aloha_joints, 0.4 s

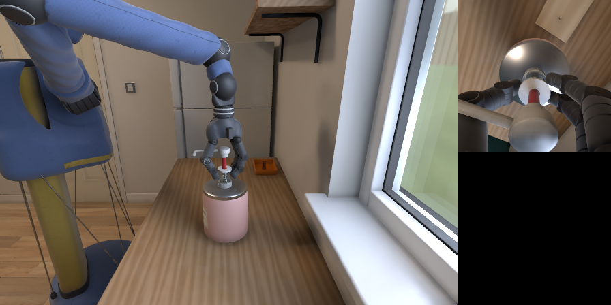R joints 21 120 -34 109 -71 23 106, 418 -800 218, -1 0 -100, 99 -12 -1, 34, tips 0 -31 176, 15 26 177, -15 26 177. Torso joints 626. Base. Camera 55 -1435 548, 48 81 -34, 86 -52 -1
[0.372, 2.097, -0.599, 1.911, -1.245, 0.394, 1.844, 0.23, 0.000, -0.031, 0.176, 0.015, 0.026, 0.177, -0.015, 0.026, 0.177, 0.626, 0.000, 0.000, 0.000]

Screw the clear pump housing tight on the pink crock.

[0.332, 2.141, -0.590, 1.912, -1.203, 0.431, 1.862, 0.44, 0.000, -0.051, 0.176, 0.015, 0.045, 0.178, -0.015, 0.045, 0.178, 0.627, 0.000, 0.000, 0.000]
